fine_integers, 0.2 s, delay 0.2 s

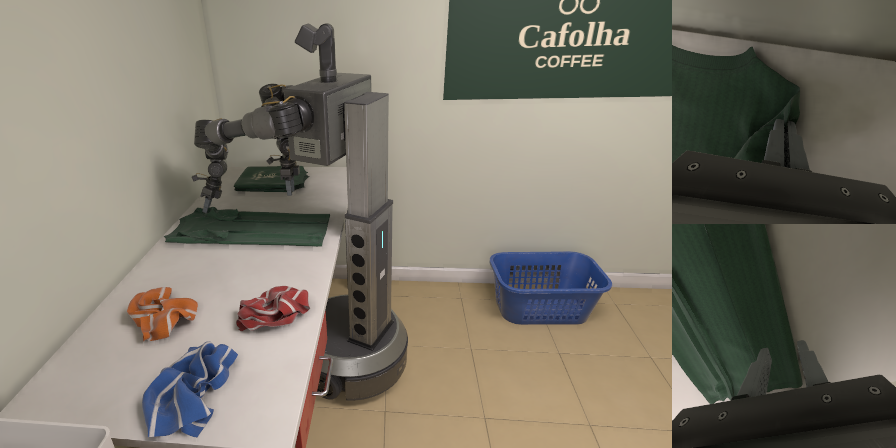R 246 44 927, 0 -1 -100, 39 -92 0, 36. L 624 203 825, 28 28 -92, 38 -91 -16, 3. Base. Camera -916 1524 1723, 47 -75 -46, -86 -52 -4
24614,4398,92710,30746,6202,-77,3580,62420,20306,82499,-28176,-5218,-4941,283,0,0,0

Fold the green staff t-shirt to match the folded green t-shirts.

24610,4369,92725,30747,6201,-72,3580,61795,22039,83507,-27368,-4791,-4520,150,13,0,-2
